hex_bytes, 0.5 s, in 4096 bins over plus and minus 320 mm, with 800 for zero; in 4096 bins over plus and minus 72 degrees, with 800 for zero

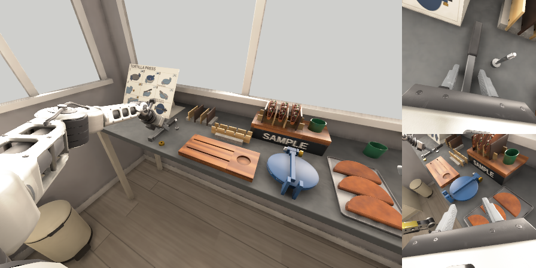R 470 242 235, -44 61 66, 83 0 56, 60. L -206 419 675, 24 79 56, 92 0 -39, 45. Base. Head 24 34. Camera 437, 0 56 83, 100 0 0

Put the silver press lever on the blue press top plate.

8008008008008008007468348007BF800800800FF2800800800800800
